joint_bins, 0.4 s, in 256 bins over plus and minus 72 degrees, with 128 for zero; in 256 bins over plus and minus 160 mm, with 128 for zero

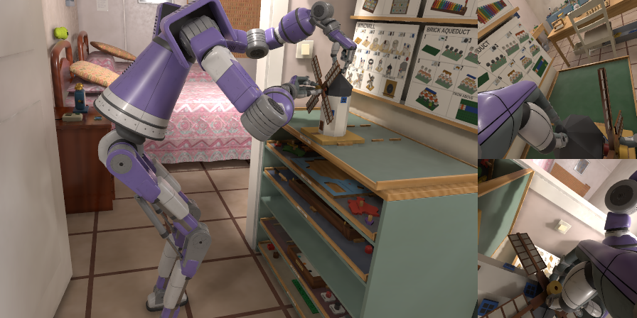R joints 58 51 -61 127 130 30 -162, 527 -62 1000, 100 -1 1, 1 97 23, 20, tips 15 28 125, 24 63 126, 7 64 126, -10 40 66. L joints 107 7 -50 68 63 -83 0, 617 -65 1072, 0 0 -100, -63 78 0, 4, tips 15 -31 124, 16 -57 126, 7 -45 62, -10 -43 56. Torso joints 409. Base. Camera -168 -1327 1235, 29 89 -35, 96 -29 5

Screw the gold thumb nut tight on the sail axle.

109 116 143 119 78 129 189 9 129 137 125 128 126 127 127 127 126 128 128 126 128 128 128 128 128 128 128 0 128 128 128 128 128 128 128 128 128 128 128 128 127 128 128 128
